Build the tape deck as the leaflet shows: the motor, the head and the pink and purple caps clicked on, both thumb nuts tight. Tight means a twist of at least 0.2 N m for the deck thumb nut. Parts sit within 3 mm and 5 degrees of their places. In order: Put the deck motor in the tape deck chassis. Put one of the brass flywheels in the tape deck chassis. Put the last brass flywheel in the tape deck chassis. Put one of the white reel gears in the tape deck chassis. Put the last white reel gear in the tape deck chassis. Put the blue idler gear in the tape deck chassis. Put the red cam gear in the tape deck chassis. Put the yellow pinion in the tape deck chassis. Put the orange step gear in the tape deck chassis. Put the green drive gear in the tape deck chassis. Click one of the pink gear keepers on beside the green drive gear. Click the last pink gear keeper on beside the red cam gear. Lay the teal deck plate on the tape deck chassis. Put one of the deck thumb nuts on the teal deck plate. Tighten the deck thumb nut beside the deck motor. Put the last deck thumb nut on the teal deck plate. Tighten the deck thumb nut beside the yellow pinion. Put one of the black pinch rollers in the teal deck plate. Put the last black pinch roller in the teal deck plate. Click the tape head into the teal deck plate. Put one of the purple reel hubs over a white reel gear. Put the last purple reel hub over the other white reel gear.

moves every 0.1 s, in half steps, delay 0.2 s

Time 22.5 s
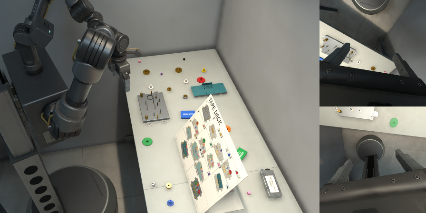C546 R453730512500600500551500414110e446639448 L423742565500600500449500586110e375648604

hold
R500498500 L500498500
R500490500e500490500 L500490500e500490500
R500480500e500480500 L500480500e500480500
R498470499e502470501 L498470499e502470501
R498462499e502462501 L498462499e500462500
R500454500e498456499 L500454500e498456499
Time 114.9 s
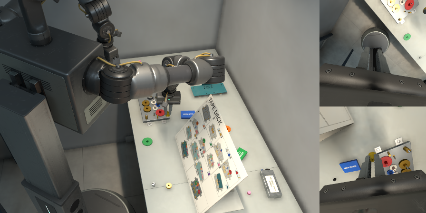C546 R503784519500600500400500499010e540684482 L437728533500600500567500426019e396633571

R456504528
R473502516
hold
hold
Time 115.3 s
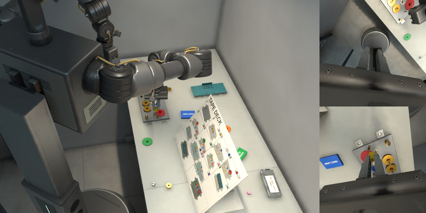C546 R489786528500600500400500498010e530688495 L437728533500600500567500426019e396633571

R500500500
hold
hold
R499502502
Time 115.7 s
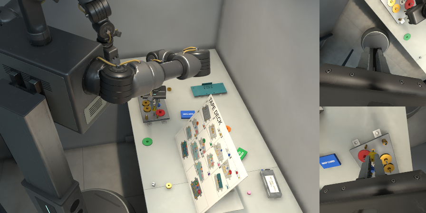C546 R488786528500600500400500498010e530688495 L437728533500600500567500426019e396633571

R499506502
R497512501
R498518499
R500520500
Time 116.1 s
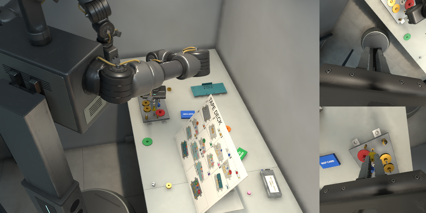C546 R488787528500600500400500498010e530689495 L437728533500600500567500426019e396633571

R500522500
R500516500
R500512500
R500508500
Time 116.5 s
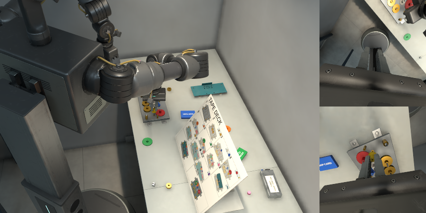C546 R488790528500600500400500498010e529691495 L437728533500600500567500426019e396633571

R498508499
hold
hold
hold
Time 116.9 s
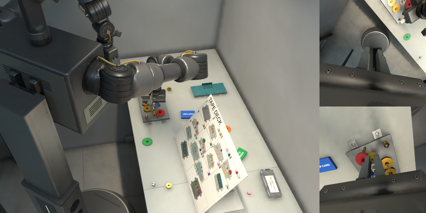C546 R488793528500600500400500498010e528692495 L437728533500600500567500426019e396633571

R500514500
R500526500
R500526500
R500516500
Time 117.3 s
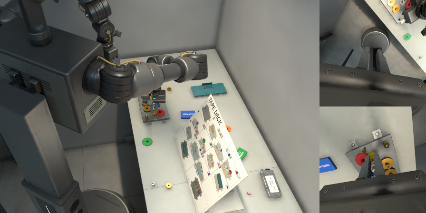C546 R488794528500600500400500498010e528693495 L437728533500600500567500426019e396633571

hold
R500506500500500500510
R500504500500500500509
hold
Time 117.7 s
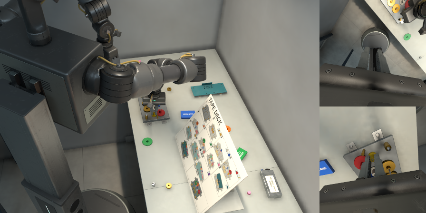C546 R488797528500600500400500498010e527695494 L437728533500600500567500426019e396633571

hold
hold
hold
hold
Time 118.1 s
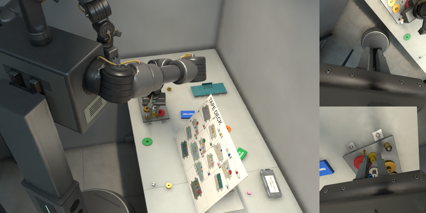C546 R488798528500600500400500498019e527696494 L437728533500600500567500426019e396633571

hold
hold
R500474500e505476507
R504448500500498500505e513462504
